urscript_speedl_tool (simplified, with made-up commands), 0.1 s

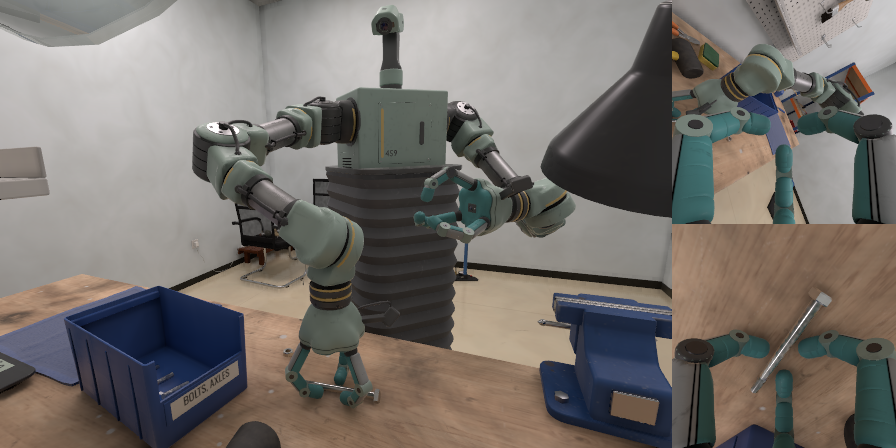R -13 352 449, 0 100 0, -33 0 -94, 32, tips 0 -24 133, 21 12 132, -21 12 132. L 135 94 534, -97 0 -25, 0 -100 0, 30, tips 0 23 133, 20 -12 133, -20 -12 133. Camera 354, -1 20 98, 100 3 0

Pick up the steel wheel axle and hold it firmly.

right: speedl(in_tool([0.000, 0.000, 0.000, 0.00, 0.00, 0.00]), a=5)
right: rq_move(213)
right: set_thumb([0.000, 0.000, 0.000])
right: set_index([0.000, 0.000, 0.000])
right: set_middle([0.010, 0.000, 0.000])
left: speedl(in_tool([0.000, 0.000, 0.000, 0.00, 0.00, 0.00]), a=5)
left: rq_move(200)
left: set_thumb([0.000, 0.000, 0.000])
left: set_index([0.000, 0.000, 0.000])
left: set_middle([0.000, 0.000, 0.000])
